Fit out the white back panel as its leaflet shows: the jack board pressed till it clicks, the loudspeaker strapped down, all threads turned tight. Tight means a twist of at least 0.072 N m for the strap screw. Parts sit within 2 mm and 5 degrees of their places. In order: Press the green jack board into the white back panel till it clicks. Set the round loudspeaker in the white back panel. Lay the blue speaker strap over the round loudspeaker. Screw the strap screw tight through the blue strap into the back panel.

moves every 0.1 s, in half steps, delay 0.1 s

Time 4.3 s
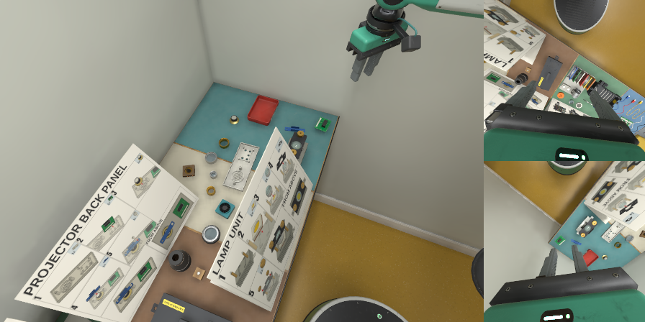C559 R566616384501600500411501455030e647558337 L478619225500600500498500400110e499586136

R503458498e497460502 L503458498e500462503
R502460496e498462504 L503458498e500460503
R502458496e498460504 L503458498e500460503
R502454499e495458504 L502456496e500458503
R502456499e495458504 L500458497e500460503
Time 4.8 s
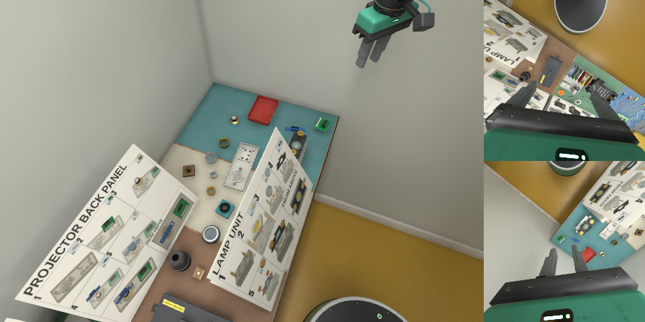C559 R566605384501600500411501455030e647547337 L478609225500600500498500400110e498576136

R503456498e497460502 L502456499e501458504
R502458496e497460502 L503458498e501460504
R503456498e497462502 L503458498e500460503
R503460498e498462504 L503462498e500464503
R503468498e496462505 L503470498e498466501
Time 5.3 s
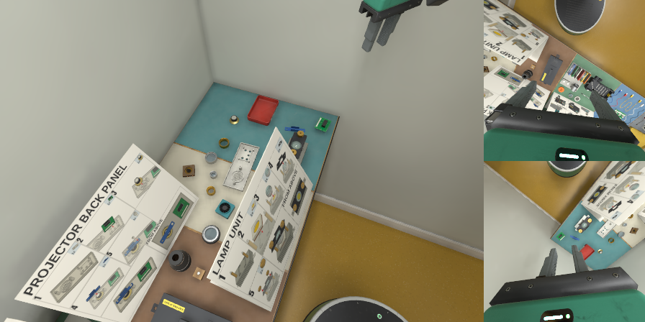C559 R566594384501600500411501455030e647536337 L478598225500600500498500400110e499565136

R502482496e496476505 L503482498
Re496492505 L502492496
hold
hold
hold
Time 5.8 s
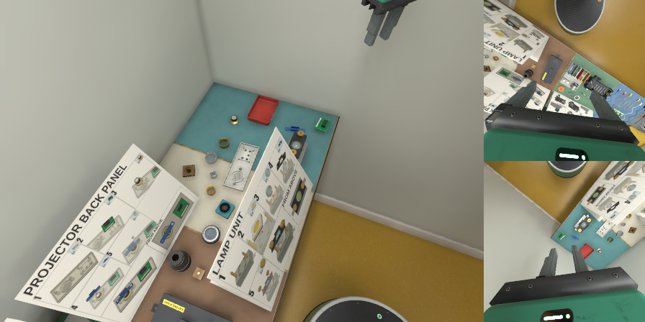C559 R566592384501600500411501455030e647531337 L478595225500600500498500400110e498560135

hold
R503496498 B502499501
B509494504
B521486510
B534478515
B544472520
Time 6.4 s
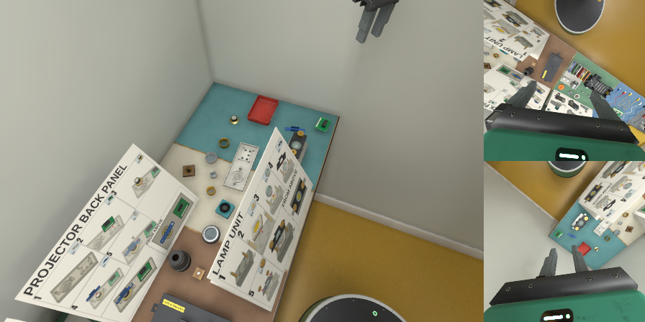C559 R559590386500600501412500453030e641531340 L474594225499600501500501400110e495560137

B550468522
R494500499500500500500 B551467523
R505494494 B549469522
B543473520
B535478516
